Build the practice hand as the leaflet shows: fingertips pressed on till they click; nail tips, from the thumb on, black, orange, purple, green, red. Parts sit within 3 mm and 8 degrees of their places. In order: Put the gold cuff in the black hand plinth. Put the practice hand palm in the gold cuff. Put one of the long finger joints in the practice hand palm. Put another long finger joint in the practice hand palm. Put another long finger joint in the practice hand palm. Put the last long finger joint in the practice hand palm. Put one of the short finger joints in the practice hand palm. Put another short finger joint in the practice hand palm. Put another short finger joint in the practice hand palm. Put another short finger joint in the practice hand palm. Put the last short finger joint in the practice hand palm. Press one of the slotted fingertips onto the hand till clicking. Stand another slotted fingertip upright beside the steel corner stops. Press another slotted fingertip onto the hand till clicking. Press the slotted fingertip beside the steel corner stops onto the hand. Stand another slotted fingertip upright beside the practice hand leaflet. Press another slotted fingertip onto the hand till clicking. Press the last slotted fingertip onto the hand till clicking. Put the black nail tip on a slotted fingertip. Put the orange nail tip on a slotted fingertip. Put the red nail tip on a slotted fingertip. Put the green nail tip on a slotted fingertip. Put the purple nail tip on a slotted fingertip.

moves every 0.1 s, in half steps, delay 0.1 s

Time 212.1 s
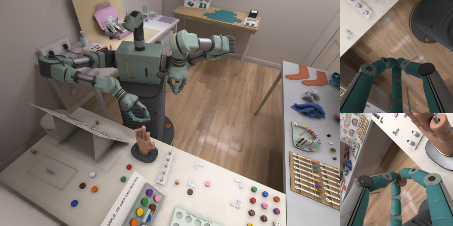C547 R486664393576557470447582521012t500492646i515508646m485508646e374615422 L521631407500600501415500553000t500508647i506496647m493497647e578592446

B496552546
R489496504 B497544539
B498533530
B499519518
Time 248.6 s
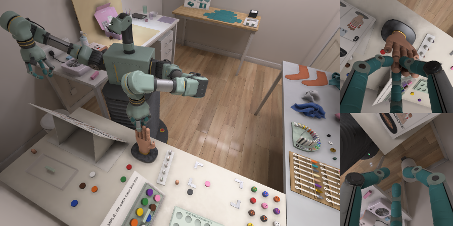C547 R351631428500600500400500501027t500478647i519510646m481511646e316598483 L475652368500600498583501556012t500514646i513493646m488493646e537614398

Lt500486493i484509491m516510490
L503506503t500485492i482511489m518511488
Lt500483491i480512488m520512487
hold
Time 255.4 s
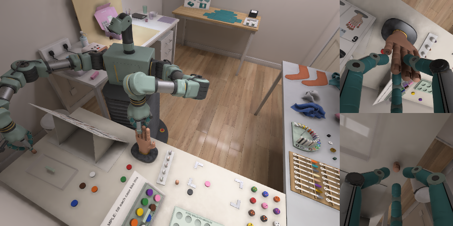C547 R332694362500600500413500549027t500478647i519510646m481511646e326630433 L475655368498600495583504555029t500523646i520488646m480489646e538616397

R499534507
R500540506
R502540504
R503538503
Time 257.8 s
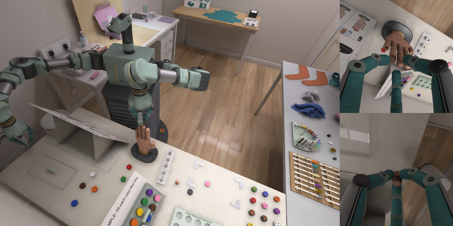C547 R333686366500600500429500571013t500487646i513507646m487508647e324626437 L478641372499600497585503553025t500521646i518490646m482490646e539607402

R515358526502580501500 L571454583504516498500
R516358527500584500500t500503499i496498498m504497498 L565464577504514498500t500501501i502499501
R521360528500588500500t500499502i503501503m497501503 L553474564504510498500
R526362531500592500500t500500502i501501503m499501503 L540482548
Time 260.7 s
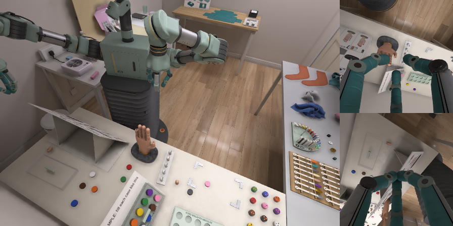C547 R348615379500600500543500590000t500494647i507505647m494505647e333579444 L495610391500600500590500543027t500522647i519489647m481489646e553581416

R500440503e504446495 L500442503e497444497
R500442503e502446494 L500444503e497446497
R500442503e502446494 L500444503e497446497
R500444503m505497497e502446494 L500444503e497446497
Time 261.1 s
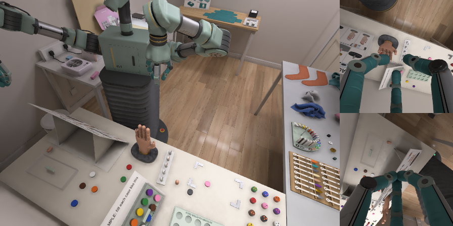C547 R348605379500600500543500590000t500494647i507505647m494505647e333570444 L495601391500600500590500543027t500522647i519489647m481489646e553572416

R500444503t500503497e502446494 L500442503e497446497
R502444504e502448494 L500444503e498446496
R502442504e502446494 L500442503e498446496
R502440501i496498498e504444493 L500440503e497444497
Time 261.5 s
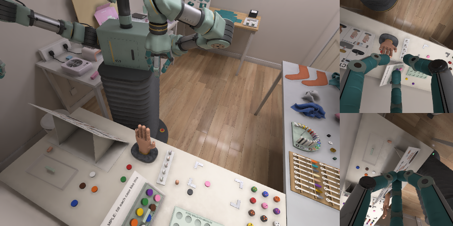C547 R348597379500600500543500590000t500493647i507504647m494505647e333561444 L495592391500600500590500543027t500522647i519489647m481489646e553563416

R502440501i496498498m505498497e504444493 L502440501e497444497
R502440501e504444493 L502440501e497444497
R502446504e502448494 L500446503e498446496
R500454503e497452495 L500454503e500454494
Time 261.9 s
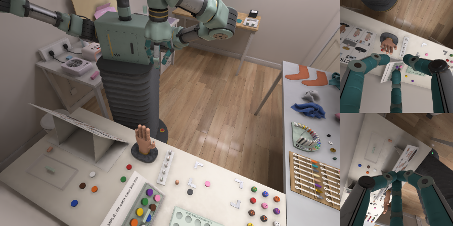C547 R348587379500600500543500590000t500493646i507504647m494505647e333551444 L495583391500600500590500543027t500522647i519489647m481489646e553554416

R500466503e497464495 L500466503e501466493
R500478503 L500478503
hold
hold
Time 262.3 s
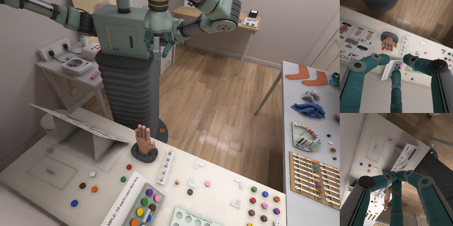C547 R348581379500600500543500590000t500493646i507504647m494505647e332544444 L495577391500600500590500543027t500522647i519489647m481489646e553547416

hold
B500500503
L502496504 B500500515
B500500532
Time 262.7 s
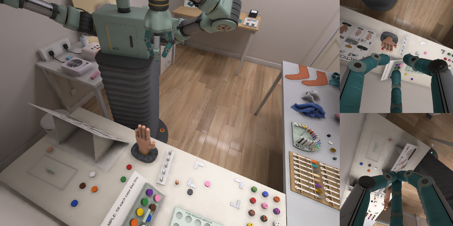C547 R349581378500600500543500590000t500493646i507504647m494505647e332544444 L495577391500600500590500544027t500522647i519489647m481489646e554547416

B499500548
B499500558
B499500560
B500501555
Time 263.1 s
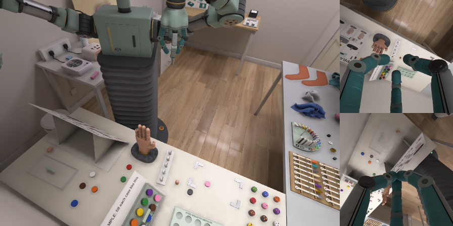C547 R367581365500600500529500596000t500493646i507504647m494505647e340544430 L510577400500600500582500557027t500522647i519489647m481489646e563547430

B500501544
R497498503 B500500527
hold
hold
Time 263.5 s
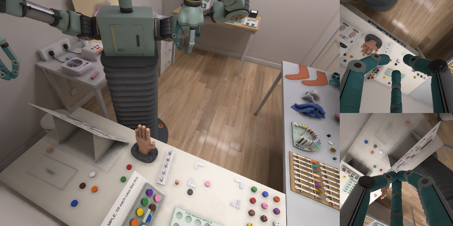C547 R383581357500600500518500598000t500493646i507504647m494505647e349544416 L521577407499600500575500566027t500522647i519489647m481489646e571547446

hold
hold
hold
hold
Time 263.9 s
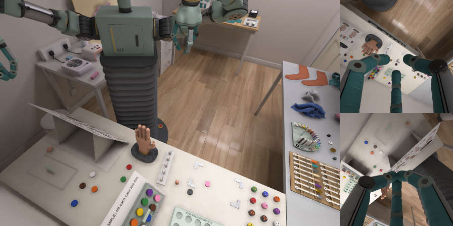C547 R381581357500600500518500598000t500493646i507504647m494505647e349544416 L520577407500600500576500565027t500522647i519489647m481489646e571547446

R495514506500502500500t500503499m504498498
R485534508500506500500t500496500i502501499m498502499
R471564512500512500500t500486500i509505500m489507500
R460588516500518500500t500483500i512507500m486509500
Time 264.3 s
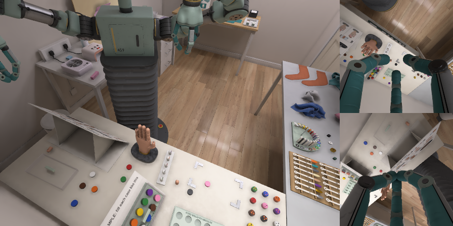C547 R381584357500600500520500598002t500491646i508505646m493505646e348546416 L521577407500600500576500565027t500522647i519489647m481489646e571547446

R452610519500526500500i511506501m488507501
R449620519500530500500t500494500
R448624521500536500500m498501500
R448624521500538500500m499499500
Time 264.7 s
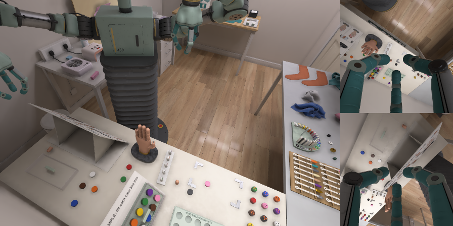C547 R373602360500600500533500594030t500476646i519511647m480513647e337557418 L520577407500600500576500565027t500522647i519489647m481489646e571547446

R449626522500542500500t500501500m500499500
R449626519500542500500
R452626519500544500500m501499500
R453628518498546499500
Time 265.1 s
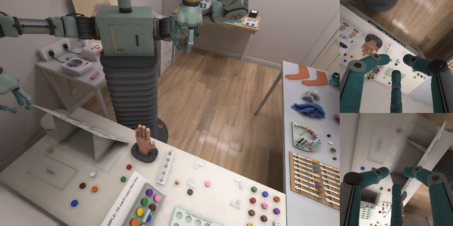C547 R364623362500600500554500584030t500477646i520511647m480512647e328570421 L520577407500600500576500565027t500522647i519489647m481489646e571547446

R456628517498546499500
R459630517500546500500
R463630516500546500500
R466632515499546502500
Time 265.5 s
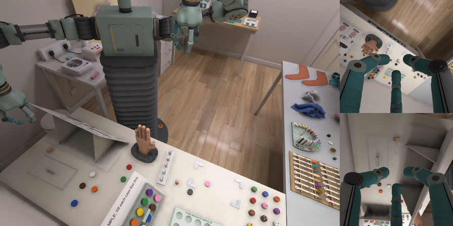C547 R357645365500600500574500567029t500477646i520511647m481511647e322583425 L520577407500600500576500565027t500522647i519489647m481489646e571547446

R470634514499544502500
R474634512499542502500
R480634511500538500500
R484634510500536500500
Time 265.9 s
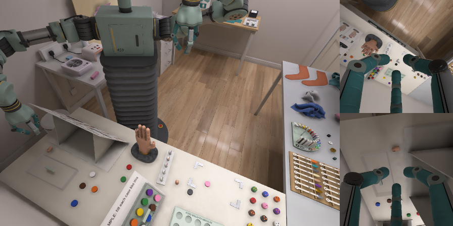C547 R352667366499600500588500547029t500477646i520511647m481511647e320593428 L520577407500600500576500565027t500522647i519489647m481489646e571547446

R488628508498530499500
R492618506498526499500e516554487
R495596506500520500500e517542486
R499572504499514502500
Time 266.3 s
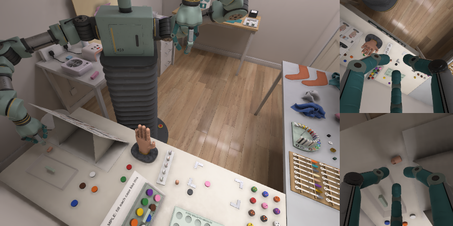C547 R350689367500600500595500531029t500477646i520511647m481511647e321603427 L520577407500600500576500565027t500522647i519489647m481489646e571547446

R500542503
R500520503
hold
hold
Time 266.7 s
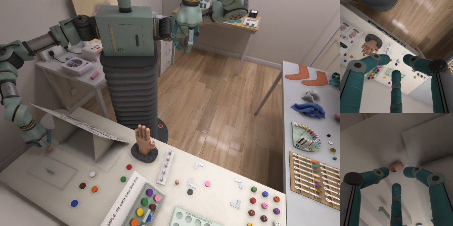C547 R350696367500600500596500526029t500477646i520511647m481511647e323607426 L520577407500600500576500565027t500522647i519489647m481489646e571547446

hold
R505508504
R505518507
R506530508500502500500
R505532507
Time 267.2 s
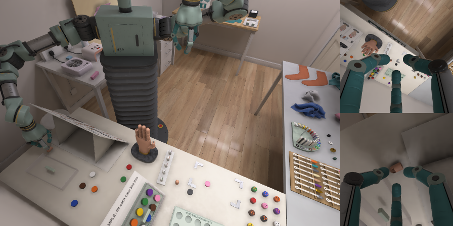C547 R350698367500600500596500527029t500477646i520511647m481511647e323608425 L520577407500600500576500565027t500522647i519489647m481489646e571547446

R503534505
R502532504
R503528503
R503524503
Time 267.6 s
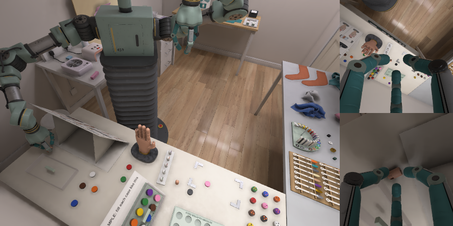C547 R350704368500600500597500526029t500477646i520511647m481511647e324611425 L520577407500600500576500565027t500522647i519489647m481489646e571547446

R502516501
R500508503
hold
Rt500504500i496498500m504497500
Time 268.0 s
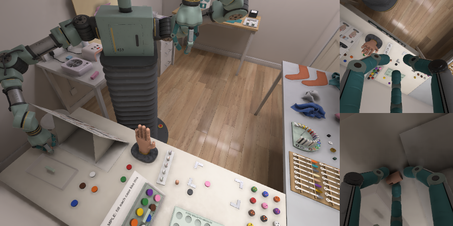C547 R350707368500600500597500526029t500477646i520511647m481511647e325613424 L520577407500600500576500565027t500522647i519489647m481489646e571547446

Ri495497500m505497500
Rt500504500
Rt500504500i495497499m505497499
Rt500499500i495497499m501499499
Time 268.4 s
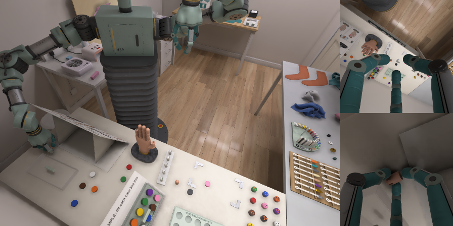C547 R350707368500600500597500526021t500481646i516509647m484509647e325613424 L520577407500600500576500565027t500522647i519489647m481489646e571547446

Rt500499500i495497500
Rt500503499i498499499m504498499
Rt500507498i497498498m507496498
Rt500506498m506497497
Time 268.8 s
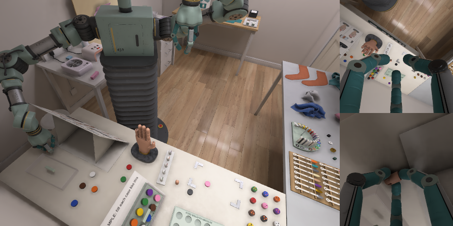C547 R350708368500600500597500526018t500480647i512507647m485509646e325613424 L520577407500600500576500565027t500522647i519489647m481489646e571547446

Ri496498498
Ri496498498m504496498
R502492501m504495498
R502488501
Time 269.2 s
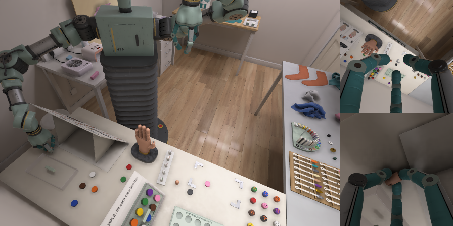C547 R350708368500600500597500526016t500482646i512507646m487509646e325613424 L520577407500600500576500565027t500522647i519489647m481489646e571547446

R502480501m505495497
R500472503
R500462503
R500456503
